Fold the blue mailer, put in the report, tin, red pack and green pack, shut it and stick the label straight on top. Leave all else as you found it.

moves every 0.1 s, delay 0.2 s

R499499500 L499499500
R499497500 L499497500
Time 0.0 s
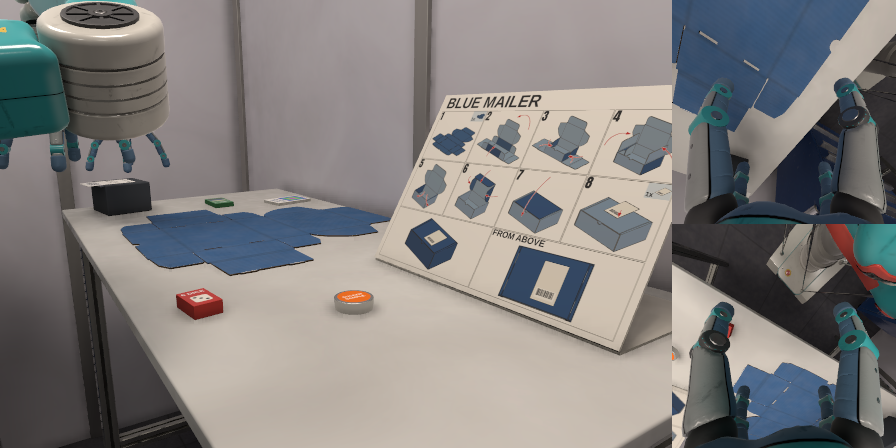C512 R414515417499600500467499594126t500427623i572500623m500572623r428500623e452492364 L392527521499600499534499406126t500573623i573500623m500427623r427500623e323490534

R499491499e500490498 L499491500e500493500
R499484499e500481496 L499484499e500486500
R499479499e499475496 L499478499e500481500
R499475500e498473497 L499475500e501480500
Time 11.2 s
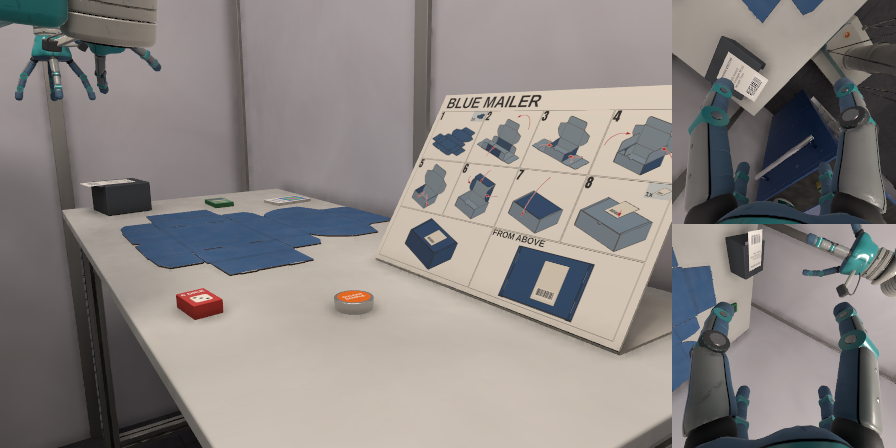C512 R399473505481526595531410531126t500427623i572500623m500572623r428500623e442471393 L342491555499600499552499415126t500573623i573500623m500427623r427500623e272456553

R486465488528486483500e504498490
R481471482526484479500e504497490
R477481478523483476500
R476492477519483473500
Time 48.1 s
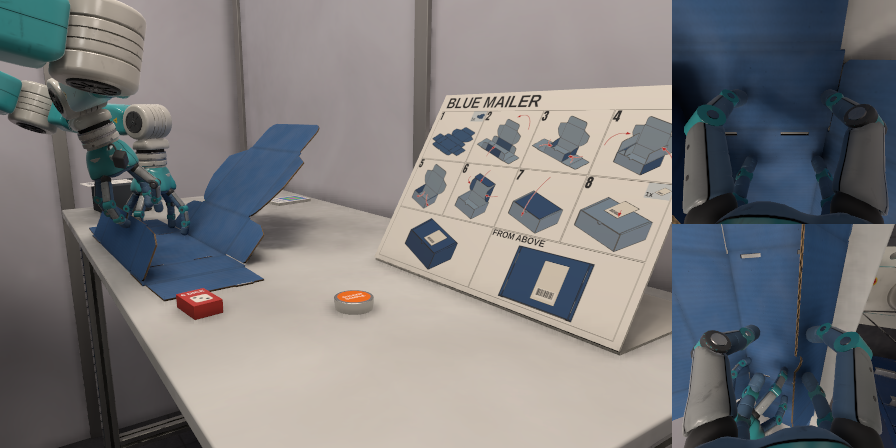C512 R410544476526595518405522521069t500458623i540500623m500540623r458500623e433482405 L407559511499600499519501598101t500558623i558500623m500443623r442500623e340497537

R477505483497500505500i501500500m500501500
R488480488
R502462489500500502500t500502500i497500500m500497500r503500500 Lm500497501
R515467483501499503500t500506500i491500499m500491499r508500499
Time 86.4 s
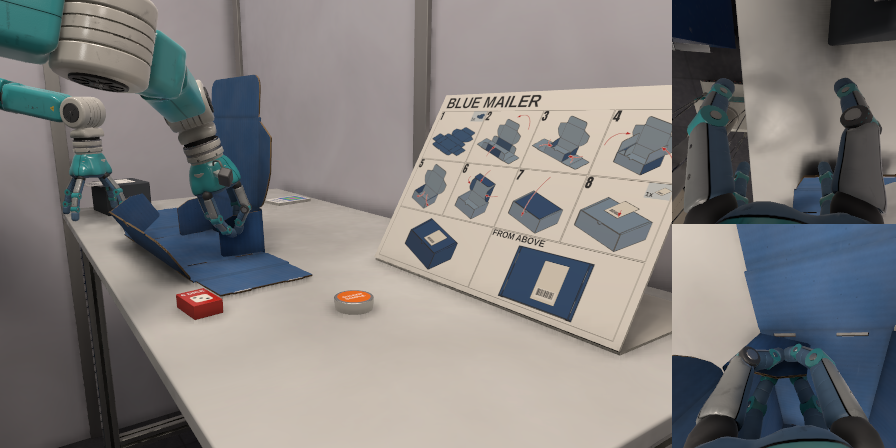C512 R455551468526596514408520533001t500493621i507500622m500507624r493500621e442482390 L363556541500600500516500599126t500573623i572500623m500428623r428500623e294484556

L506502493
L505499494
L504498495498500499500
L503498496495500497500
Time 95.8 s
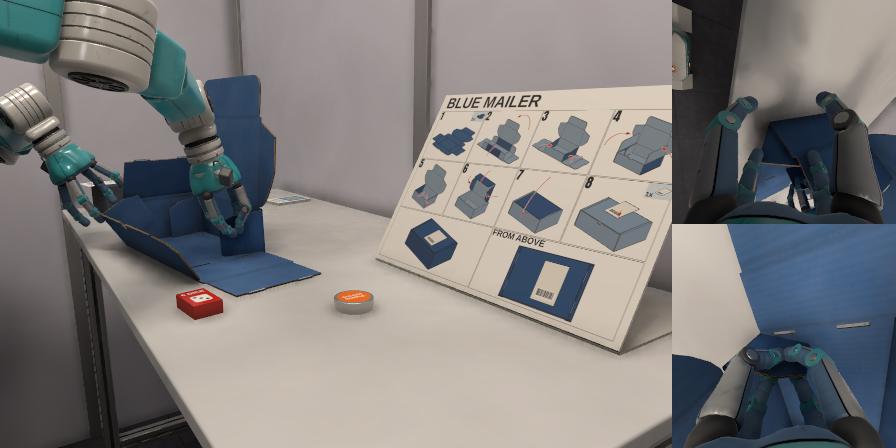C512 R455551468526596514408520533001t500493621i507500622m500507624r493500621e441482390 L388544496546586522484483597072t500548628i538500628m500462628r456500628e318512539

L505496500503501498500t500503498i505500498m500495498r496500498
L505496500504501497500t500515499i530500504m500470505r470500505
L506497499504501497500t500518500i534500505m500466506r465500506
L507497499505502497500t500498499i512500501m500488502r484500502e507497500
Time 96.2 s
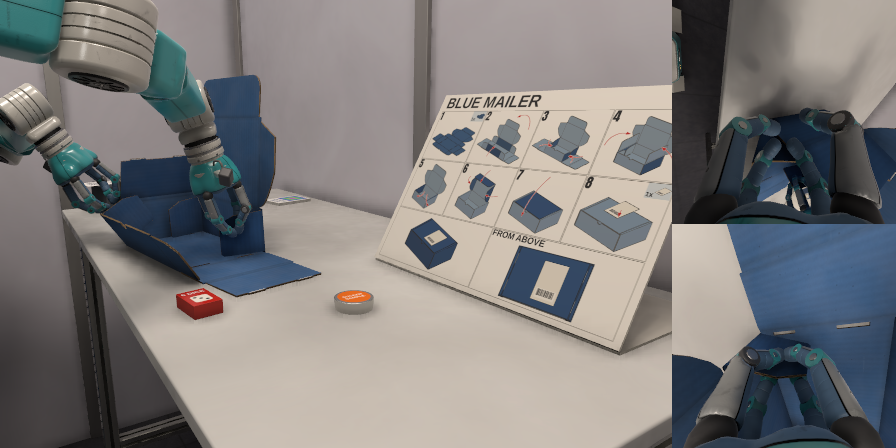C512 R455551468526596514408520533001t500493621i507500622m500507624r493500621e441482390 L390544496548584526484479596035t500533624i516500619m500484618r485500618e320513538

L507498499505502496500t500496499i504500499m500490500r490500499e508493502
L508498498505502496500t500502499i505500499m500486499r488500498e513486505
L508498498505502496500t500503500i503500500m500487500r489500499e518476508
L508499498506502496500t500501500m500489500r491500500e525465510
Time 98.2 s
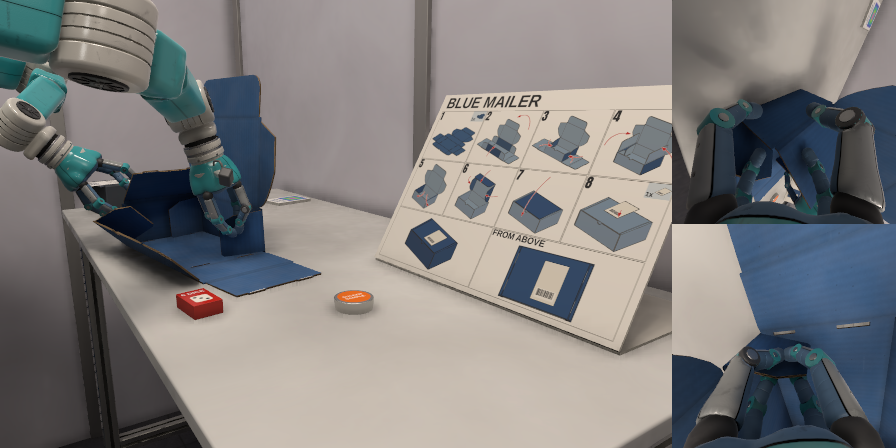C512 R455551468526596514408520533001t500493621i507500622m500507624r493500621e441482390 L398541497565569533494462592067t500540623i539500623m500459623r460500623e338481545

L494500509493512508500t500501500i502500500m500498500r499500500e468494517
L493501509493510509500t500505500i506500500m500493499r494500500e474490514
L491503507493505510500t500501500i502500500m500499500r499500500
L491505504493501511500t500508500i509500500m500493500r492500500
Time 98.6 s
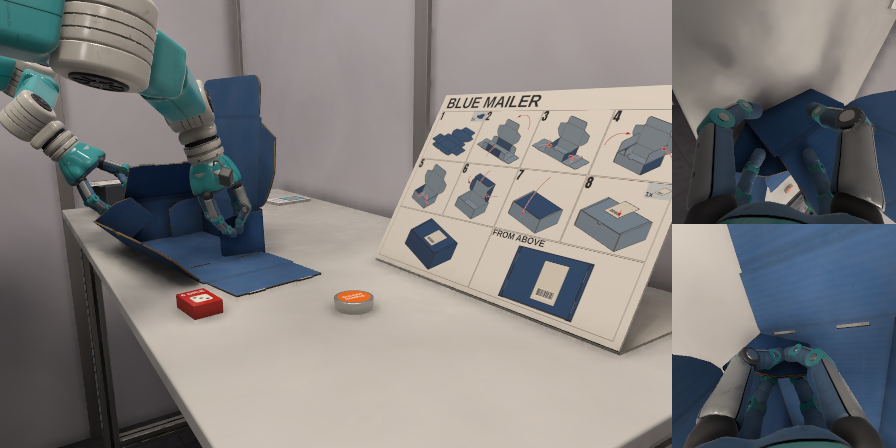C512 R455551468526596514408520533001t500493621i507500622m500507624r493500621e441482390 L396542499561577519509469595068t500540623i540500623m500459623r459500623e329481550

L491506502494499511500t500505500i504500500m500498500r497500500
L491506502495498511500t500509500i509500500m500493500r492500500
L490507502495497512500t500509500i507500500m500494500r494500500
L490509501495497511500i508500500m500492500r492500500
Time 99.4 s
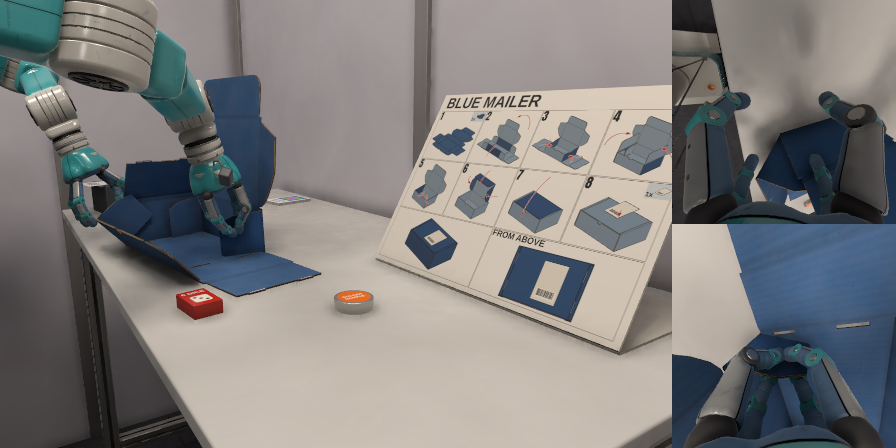C512 R455551468526596514408520533001t500493621i507500622m500507624r493500621e441482390 L387549501535594504515490598099t500557623i556500623m500445623r444500624e325476553

Le501504499
L499500500
hold
hold
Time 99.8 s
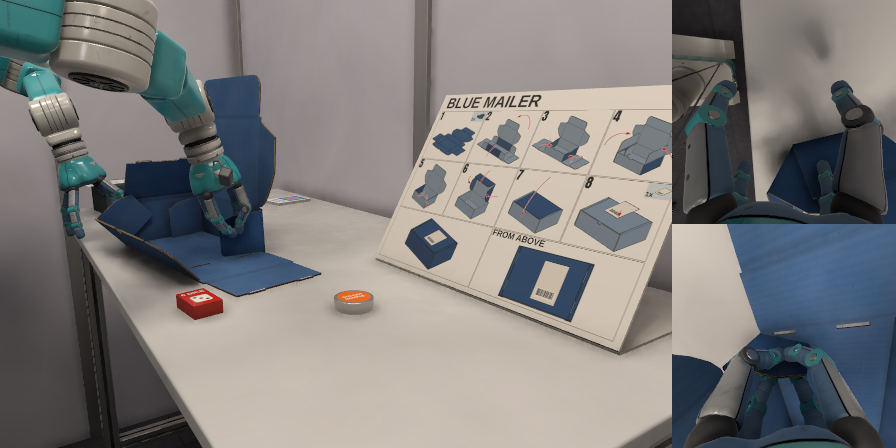C512 R455551468526596514408520533001t500493621i507500622m500507624r493500621e441482390 L384553500527596504513492599126t500571623i571500623m500429623r429500623e326477552

hold
L500499496500493500500
L500498491500487501500t500499500i499500500m500501500r501500500
L501498488501484501500
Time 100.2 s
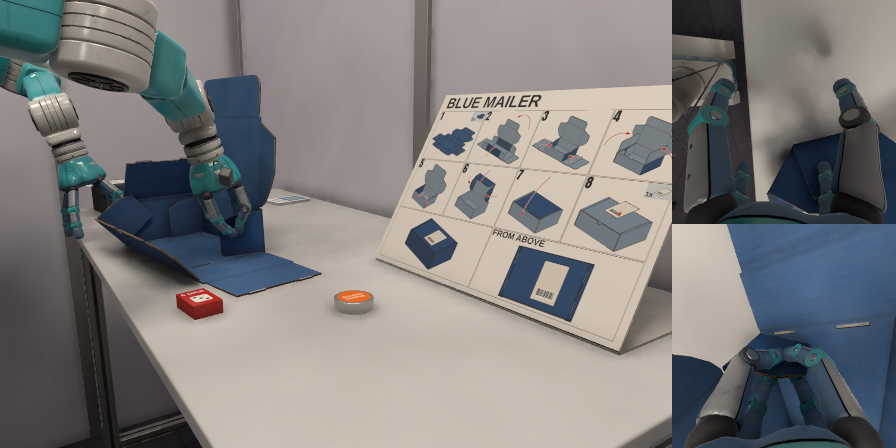C512 R455551468526596514408520533001t500493621i507500622m500507624r493500621e441482390 L384553500527596505509492599126t500572623i572500623m500428623r428500624e327478552

L501499488501482501500
L501499488500481501500
L502498489500482502500t500501500i501500500m500499500r499500500e511520489
L503498489500483502500e507527488
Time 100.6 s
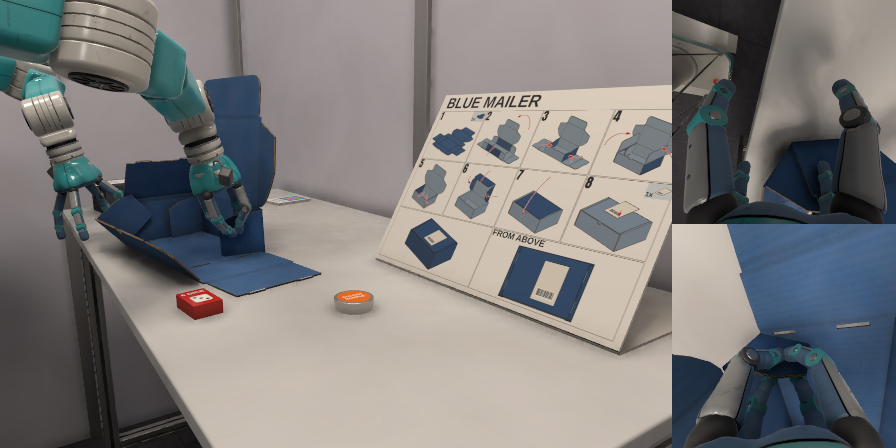C512 R455551468526596514408520533001t500493621i507500622m500507624r493500621e441482390 L384552495524596512487491599126t500571623i571500623m500429624r429500624e332482549

L503499491500485501500t500497500i497500500m500503500r503500500e502534486
L503497496502491499500t500493502i489500503m500510503r510500503e500526489
L503494500504496498500t500497500i497500500m500502500r502500500e502513493
L504493502505499498500t500497499i497500499m500502499r502500499e504504495
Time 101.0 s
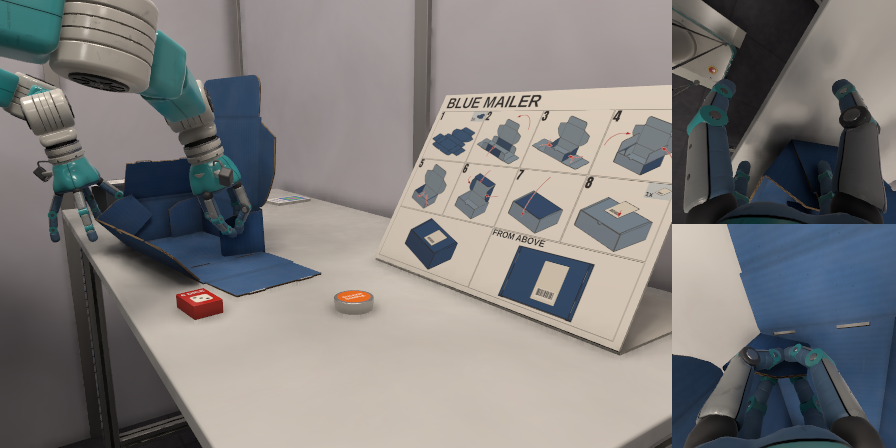C512 R455551468526596514408520533001t500493621i507500622m500507624r493500621e441482390 L385552491519597517464491593126t500570624i570500623m500430624r430500624e335492543

L504494502505500498500e504503495
L505494502506501497500t500497499i497500499m500502499r502500499e504503496
L504494502506501497500t500497500i496500500m500503499r503500499e505502496
L505493502508502496500t500496500i495500500m500504500r503500499e506502496
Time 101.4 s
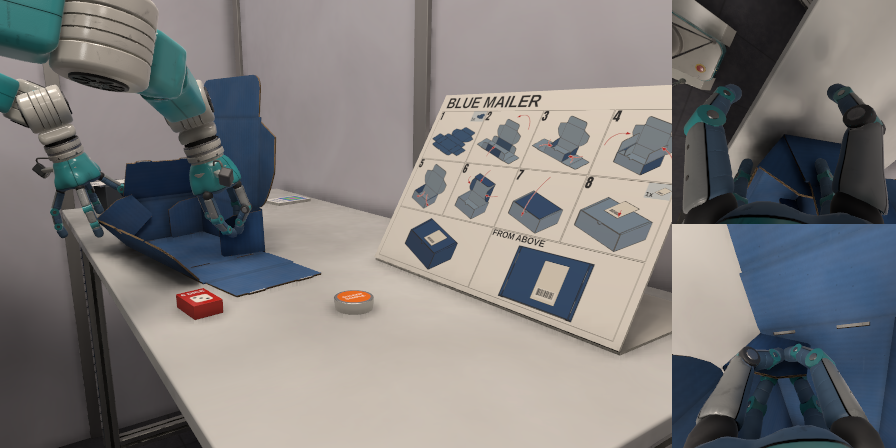C512 R455551468526596514408520533001t500493621i507500622m500507624r493500621e441482390 L387549492522594526462484591117t500565623i564500623m500435624r435500624e336496540

L507492503510503494500t500493500i495500500m500504500r506500499e507501495
L507492503511503493500t500497500i495500500m500505500r504500500e507500495
L507492503511503493500t500498500i495500500r504500500e507499496
L504494501507502495500t500499500m500505500
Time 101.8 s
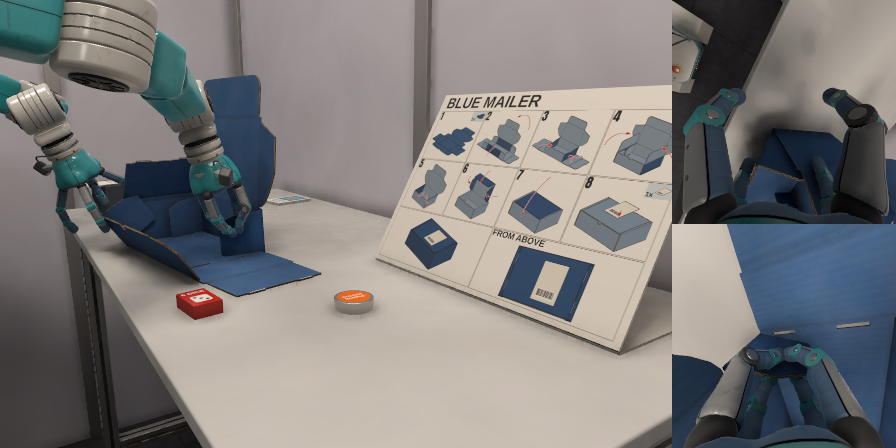C512 R455551468526596514408520533001t500493621i507500622m500507624r493500621e441482390 L390546494530588537464475590106t500558623i558500623m500439623r443500623e339497538

Lt500498500m500505500
L501499500t500497500m500504500
Lt500495501i490500501m500510501r510500500
Lt500487500i480500499m500520500r520500499
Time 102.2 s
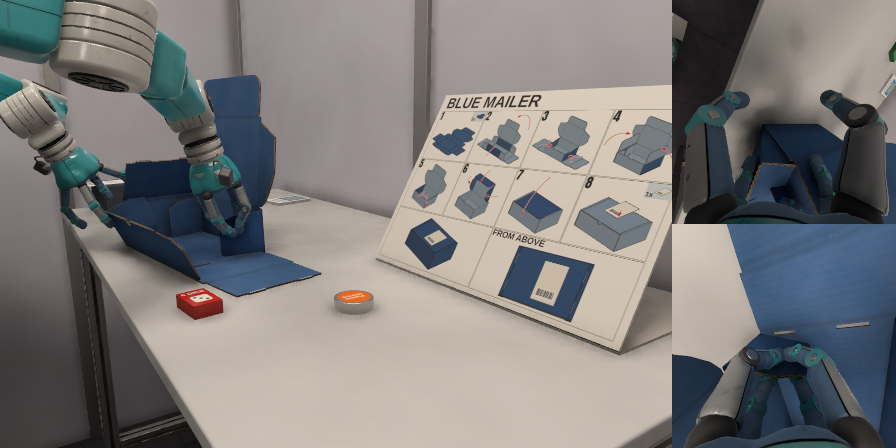C512 R455551468526596514408520533001t500493621i507500622m500507624r493500621e441482390 L391545494535584542464471589101t500557623i555500623m500443623r445500624e341497537

Lt500484500i476500498m500525499r523500498
Lt500504499i509500499m500494499r490500499
Lm500484500r480500500
Li517500500m500481499r476500499
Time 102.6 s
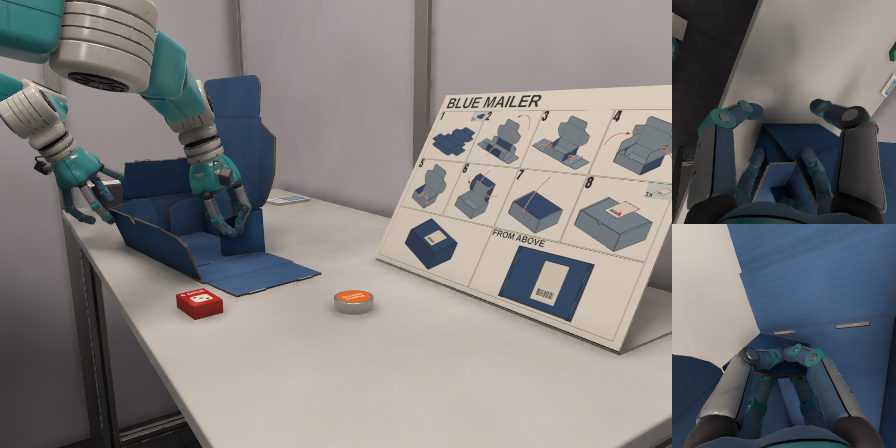C512 R455551468526596514408520533001t500493621i507500622m500507624r493500621e441482390 L391545494535584542464471589069t500543623i536500622m500461623r464500623e341497537

Lm500493499r483500498
L500499500t500501500m500500499r487500498
Lm500502500
Lt500498500i499500500m500502500
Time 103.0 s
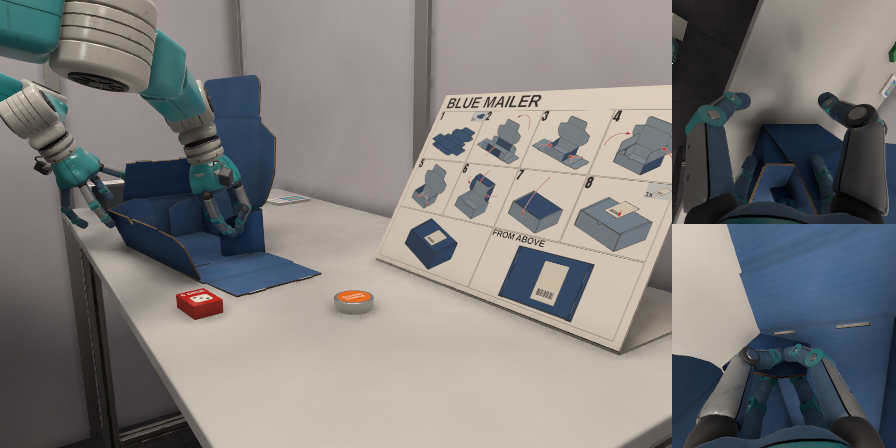C512 R455551468526596514408520533001t500493621i507500622m500507624r493500621e441482390 L391545494535584542464471589098t500555623i554500623m500443623r442500623e341497537

L503498501502502498500t500496500i497500500m500504500r505500500
L507497502506505496500i496500500m500505500r508500501
L509496503508507494500t500497500i495500500m500506500r507500501
L510496503508509493500i496500500r507500500
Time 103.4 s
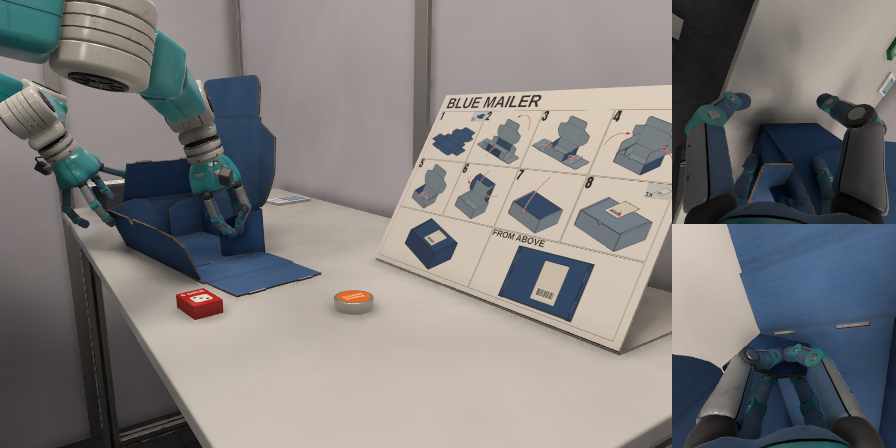C512 R455551468526596514408520533001t500493621i507500622m500507624r493500621e441482390 L392545495537582543465470589092t500552623i553500623m500446623r441500622e340496538

L510496504506512493500i496500500m500504500r505500500
L510496504505514494500t500499500m500504500r504500500
L511496503503515496500t500498500i497500500m500505500r501500500
L512496500500517497500t500497500
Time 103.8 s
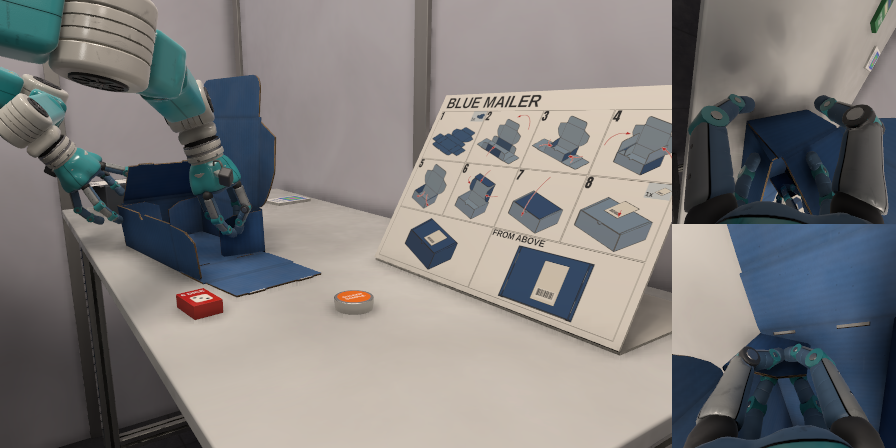C512 R455551468526596514408520533001t500493621i507500622m500507624r493500621e441482390 L396543497553573544477463590087t500550623i548500623m500450623r456500623e340493540

L510497499499514498500t500501500m500502500r497500500e493487510
Lt500496500i492500500m500510500r507500500
L504499499500502500500t500495500i490500499m500512500r509500499
hold
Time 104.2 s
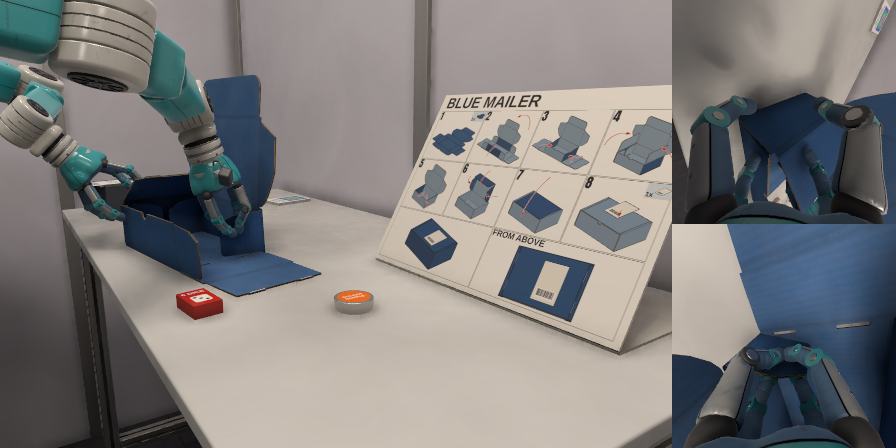C512 R455551468526596514408520533001t500493621i507500622m500507624r493500621e441482390 L399542497562571534492463593085t500549623i546500623m500450622r459500622e337489543

Lt500500501i505500500m500503500r492500501
Lt500502500i508500501r490500501
Lt500498500i504500501m500506501r491500502
L504501499498503502500m500507501r493500501
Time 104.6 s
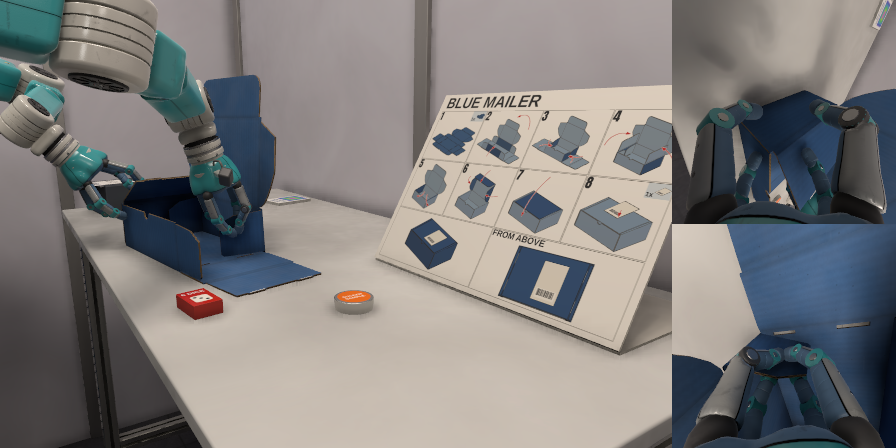C512 R455551468526596514408520533001t500493621i507500622m500507624r493500621e441482390 L399542497562571533493463593079t500545623i543500623m500453623r459500623e337488544

L507502497495509505500t500499500i499500500m500503501r496500501
L509503496492510507500t500499500i498500500m500502500r501500500
L508505494490505510500t500494499i490500499m500509499r511500499
L506506495490502512500t500493499r512500499
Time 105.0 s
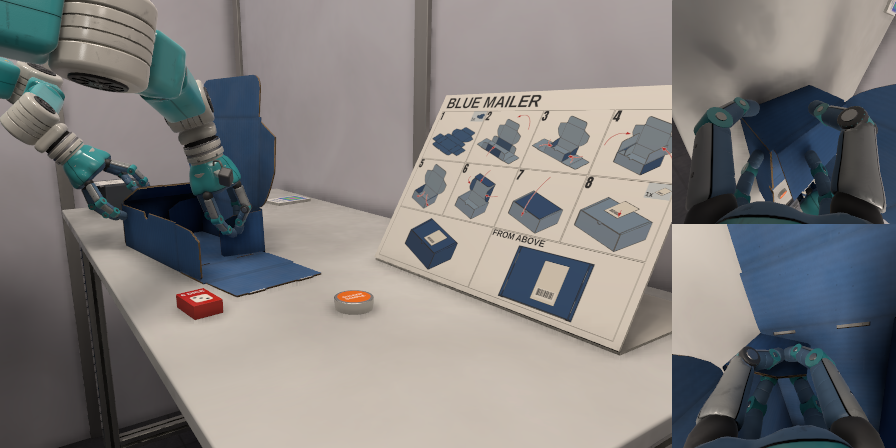C512 R455551468526596514408520533001t500493621i507500622m500507624r493500621e441482390 L401543495561576522504470595074t500543623i543500623m500456624r454500623e335485546

L505506496489501513500t500493499i491500499m500508499r512500499e504491500
L503507499489500514500t500495500i494500499m500506499r510500499e504490500
L501508501489500514500
L500509502488500515500t500499500
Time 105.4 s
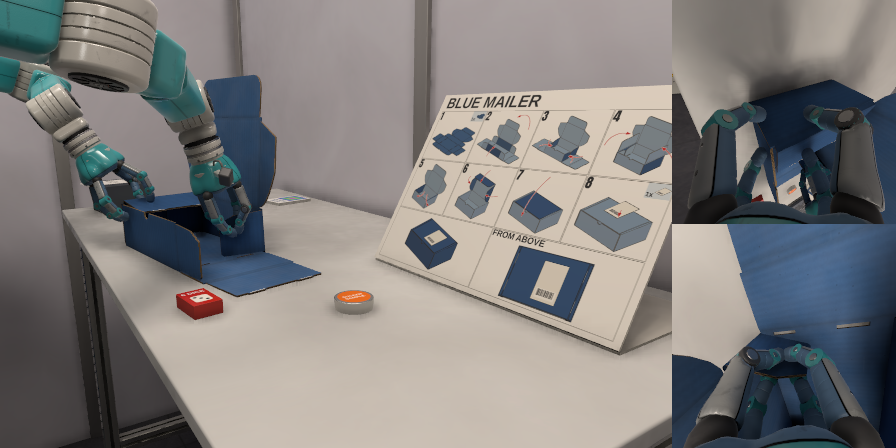C512 R455551468526596514408520533001t500493621i507500622m500507624r493500621e441482390 L403545493547588508509486599058t500535622i532500622m500464622r462500622e337482546

L499510504488499515500
L498507504491499511500
L498504503
Lm500501500
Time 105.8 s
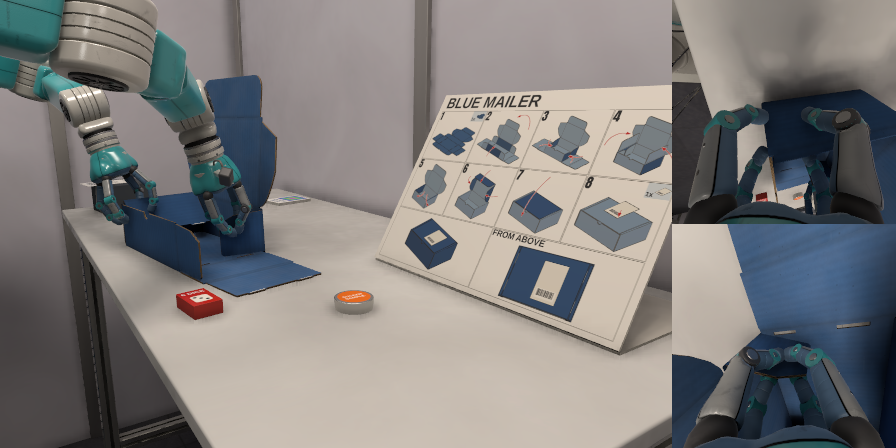C512 R455551468526596514408520533001t500493621i507500622m500507624r493500621e441482390 L403548493531595494510502599055t500534622i531500622m500466622r464500622e336481546

hold
hold
L500502500498499504500
L501502498496499508500
L501502497495500511500
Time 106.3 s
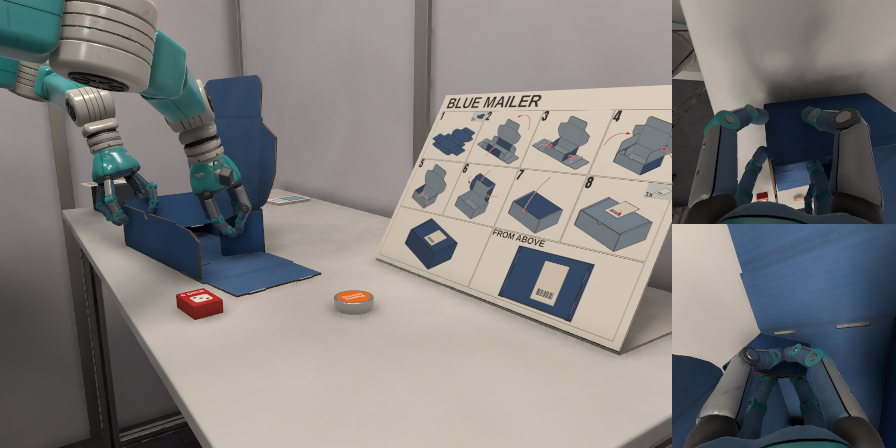C512 R455551468526596514408520533001t500493621i507500622m500507624r493500621e441482390 L403549493529595493510505599055t500534622i531500622m500465622r464500622e336481546

L501503497494500511500
L501505498497499509500
L500509499502499507500
L500511500505500506500
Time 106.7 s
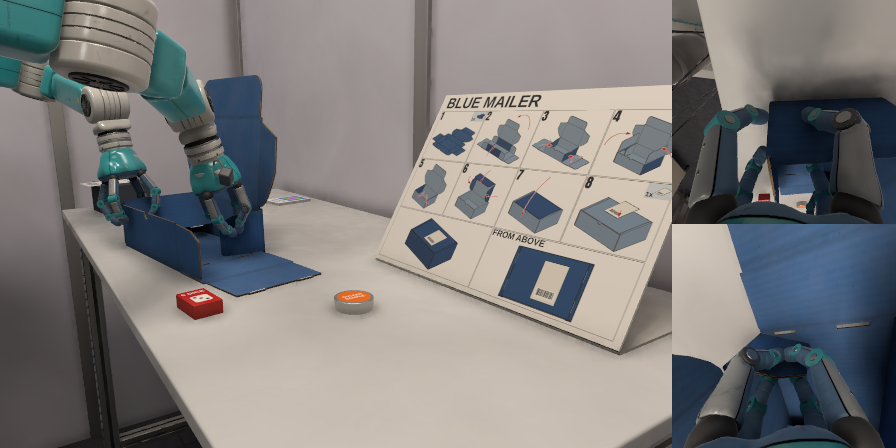C512 R455551468526596514408520533001t500493621i507500622m500507624r493500621e441482390 L403550492516598485508514599054t500534622i531500622m500466622r465500622e340481544

L500512500505500505500
L499508500504500504500t500499500i499500500m500502500r504500500
L498503500t500493499i492500499m500509499r511500498
L496501501501499501500t500492499i491500498m500510498r512500498
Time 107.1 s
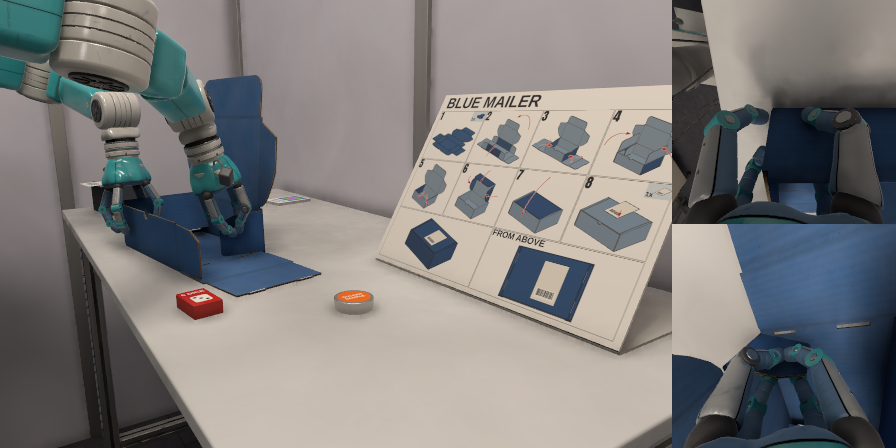C512 R455551468526596514408520533001t500493621i507500622m500507624r493500621e441482390 L403554491508599491507509599054t500534622i531500622m500466622r466500622e344482541

L495501501501499501500t500493499i491500498m500509498r513500497
L495500501501500501500t500492498i490500497m500510497r516500496
L495499501501500502500t500492498i490500497m500510497r519500494
L495499501t500492498i491500497m500509497r520500493
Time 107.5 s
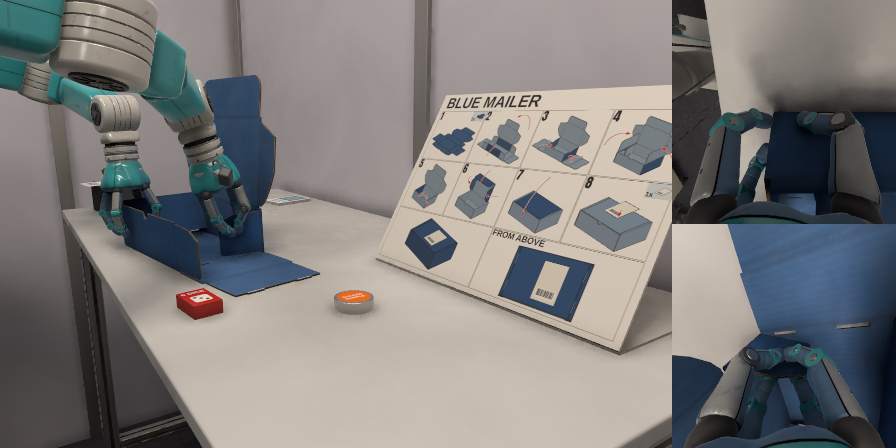C512 R455551468526596514407520532001t500493621i507500622m500507624r493500621e441482390 L402555491507600493507507600040t500527621i524500621m500474621r468500622e345482540

L495500501501500501500t500493498i492500497r521500493
L495500502t500493497i493500497m499506498e500496501
Lt500493497i493500497m499505498r520500492
L497500502t500493497m499505498r520500491
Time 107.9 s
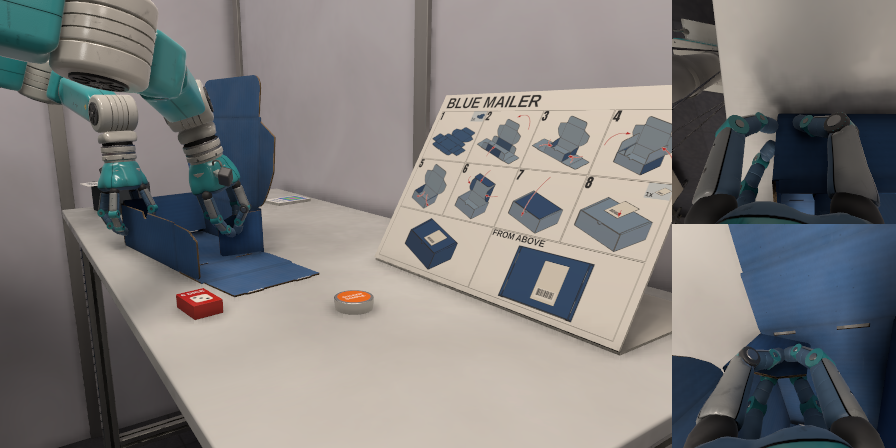C512 R455551468525596514407520532001t500493621i507500622m500507624r493500621e441482390 L401555491505600494507505600026t500522621i517500619m500482619r474500622e345481540

Lt500493497i494501497m499505498r520501491
Lt500492497i493501497m499506498r521501490
Lt500492496i492501496m499506497r522501488
Lt500491496i491501496m498507497r523501488
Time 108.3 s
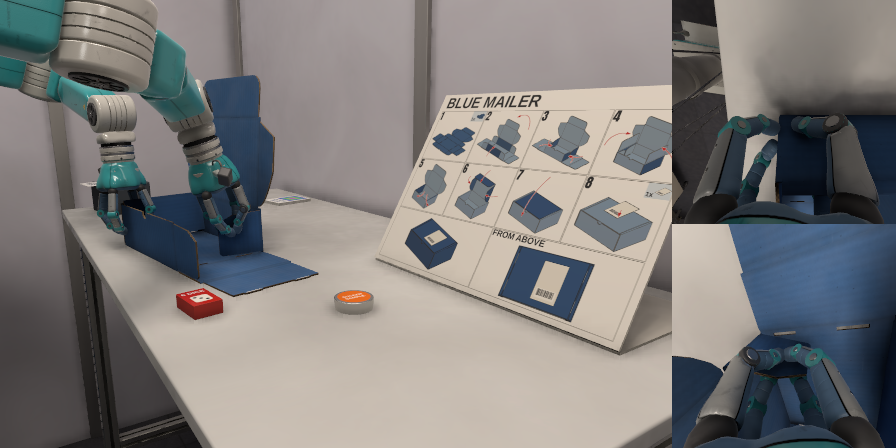C512 R455551468525596514407520532001t500493621i507500622m500507624r493500621e441482390 L400555492505600495507505600023t500520620i515500618m500484618r475500622e345481541

Lt500491495i491501495m498508497r524501487
Lt500490495i490501495m498508497r524501487
Lt500489494i490501494m498508496r525501486
Lt500488494i489502494m498509495r526502485
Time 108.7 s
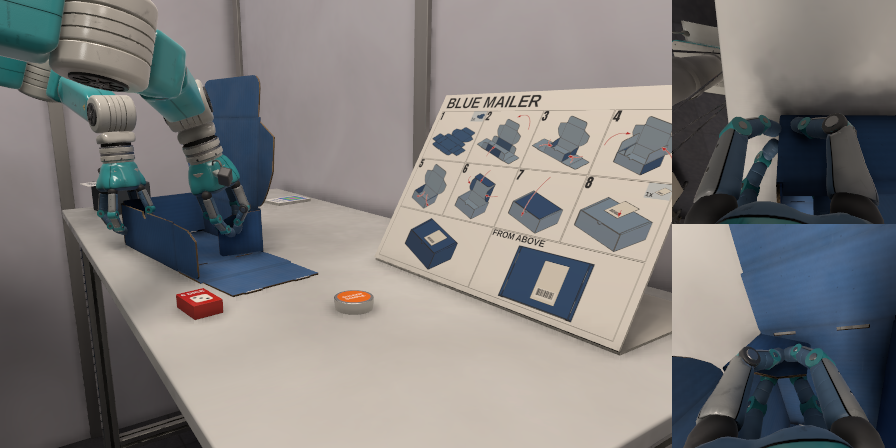C512 R455551468525596514407520532001t500493621i507500622m500507624r493500621e441482390 L400555492505600495507505600020t500519620i513500618m500486618r477500621e345481541

Lt500488493i488502493m498510494r527502484
Lt500487493i487502492m498510494r527502483
Li487502492m497511494r527502483
Lt500486492i486502491m497512494r527502482
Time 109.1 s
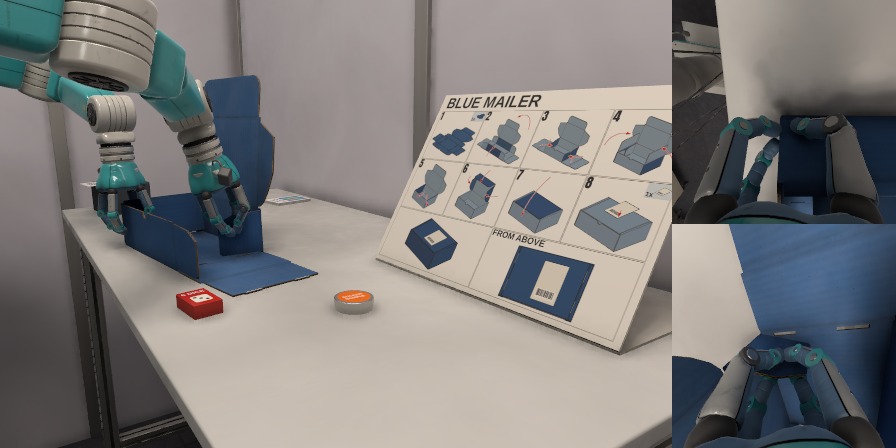C512 R454551468525596514407520532001t500493621i507500622m500507624r493500621e441482390 L400555492505600495507505600019t500518619i513500618m500486618r479500621e345481541

Li485502491m497512493r528502481
Rt500523483i467500470m500465467r531500472 Lt500485491i484502490m497513492r528502480
Rt500511493i483500489m500481488r516500489 L500498501i486503491m497512493r527502481
Rt500499500i501500500m500501500r500500501 Lt500489494i496503498m497501500r516503490
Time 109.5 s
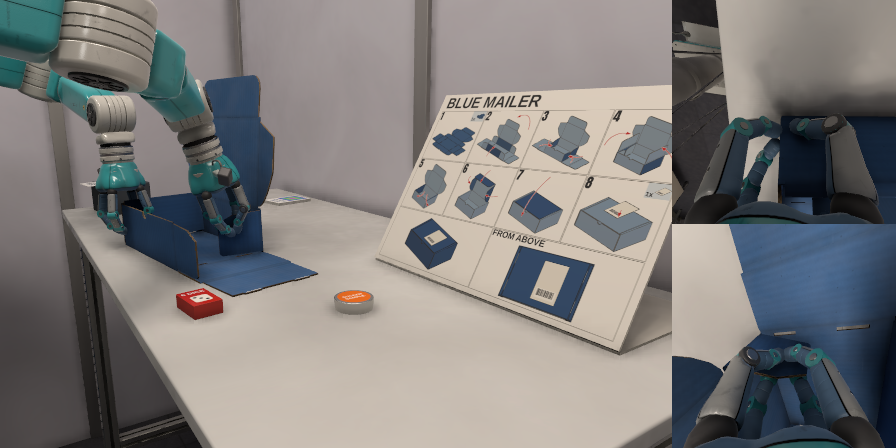C512 R454551468525596514407520532001t500493621i507500622m500507624r493500621e441482390 L400555492505600495507505600015t500518619i510500617m500489617r484500619e345481541

Rt500498500i502500500m500502500r498500500 Li498503499m497499501r514503492
Rt500497500i503500500m500503500r497500500 Li497503498m497500500r515503491
Rt500497500i503500500m500503500r497500500 Li496504498m498501499r515503491
Rt500490500i511500500m500512499r490500500 Lt500487492i494504496m498504498r516504489
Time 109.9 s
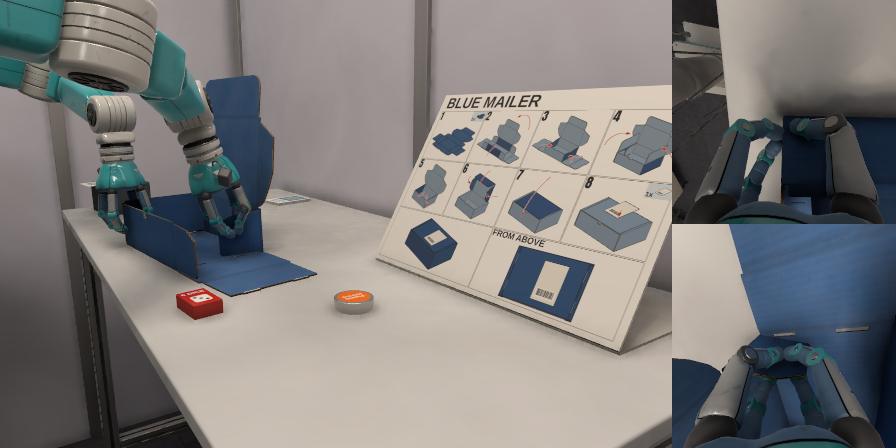C512 R454552468525596513407520532005t500491622i509500623m500509624r491500623e441482390 L400555492505600495507505600015t500518619i509500616m500489617r485500618e345481541

Rt500479500i522500499m500522498r481500500 Lt500489493i497504498m498500500r514504491
Rt500477501i524500500m500523499r478500501 Li497504498m498500500r514504491
Rt500486501i516500501m500515500 Li498505499m498499501r514504492
Rt500495501i507500501 Lt500488494i497505499m498500501r514505492
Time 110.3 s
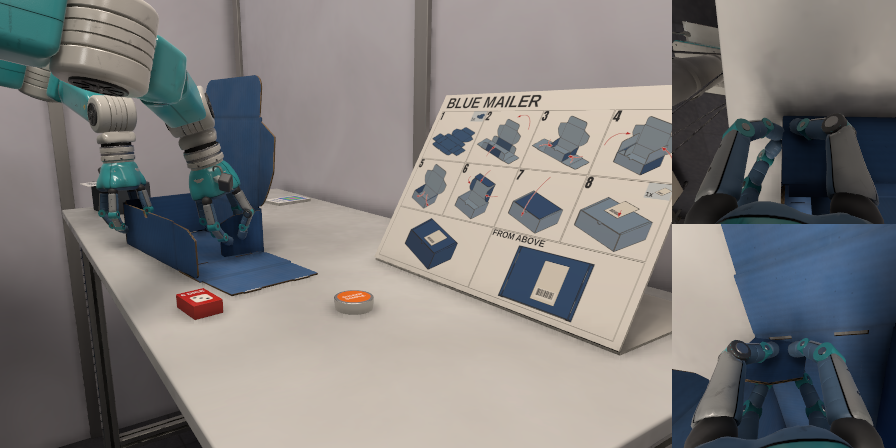C512 R454553468524596513407519532027t500479622i519500622m500520623r482500622e441483391 L400555492505600494507505600015t500518619i509500616m500489617r485500618e345481541

Li497505498m498500500r514505491
Lt500488493i497505498m498501499r513505491
Li497505498m498501499r513505491
Rt500499500i502500500m500502500r498500500 Li497505499m498500500r513505492
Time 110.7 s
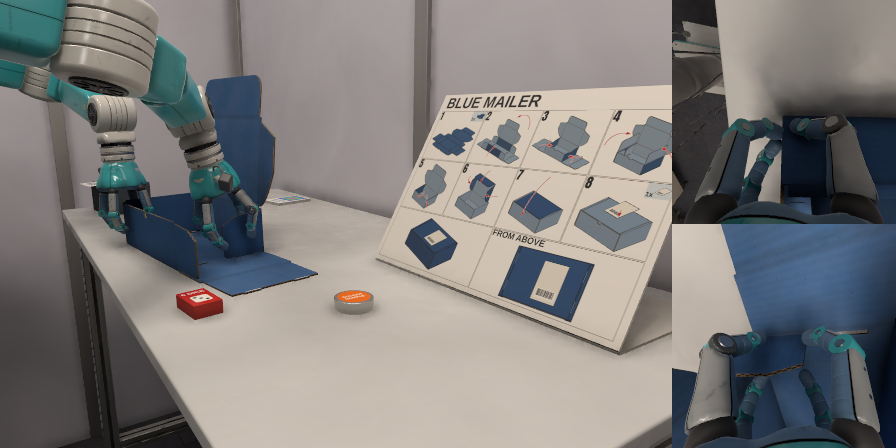C512 R454553468524596513407519532055t500466623i534500623m500534623r466500623e441483391 L400555492505600494507505600016t500518619i510500616m500489617r486500618e345481541

R499484499t500498500 Li497506499m498500500r513505492
R499464499 Lt500487493i497506499m498500500r513505492
R499452499t500498500i502500500m500502500r497500500 Li497506498m498500500r513506492
R498451500t500502500i498500500m500499500r501500500 Li497506498m498500500r513506492
R494465504501499502500t500504499i495500499m500496499r505500499 Li497506498m498500500r513506491
